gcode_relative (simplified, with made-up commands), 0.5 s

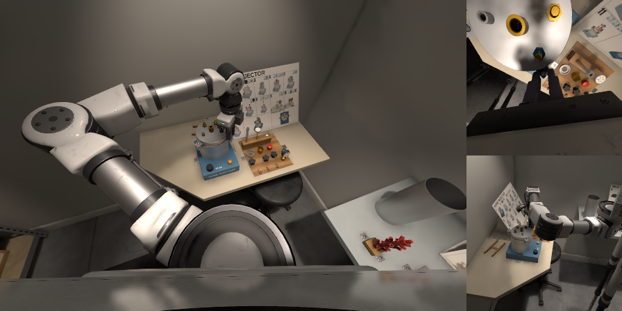R 663 2 170, 0 0 -100, 90 -43 0, 15. Base. Head -1 55. Camera 242 -1 624, 57 -1 -82, -2 -100 0

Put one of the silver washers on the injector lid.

G91 G1 X-0.1 Y-0.4 Z1.6 A0.0 B0.0 C0.0 S30.2
